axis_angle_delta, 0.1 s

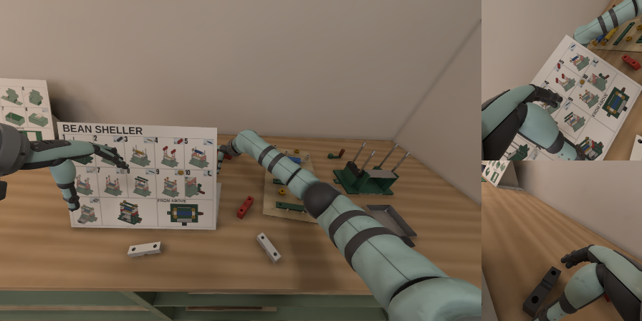R 696 -56 36, -11 48 -87, 97 22 0, 81, tips 13 -10 103, 20 89 104, 6 90 105. L 440 172 242, 7 -4 -100, -86 50 -8, 81, tips 13 11 103, 21 -89 104, 5 -90 105. Base. Camera 174 -22 476, 75 -22 -63, -24 -97 4

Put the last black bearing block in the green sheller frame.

right position: -0.2 1.0 -1.8; rotation: -0.27 -0.11 0.96 0.5; thumb: 0.0 0.0 0.0; index: 0.0 0.0 0.0; middle: 0.0 0.0 0.0
left position: 0.0 0.0 0.0; thumb: 0.0 0.0 0.0; index: 0.0 0.0 0.0; middle: 0.0 0.0 0.0
base: 0.0 0.0 0.0
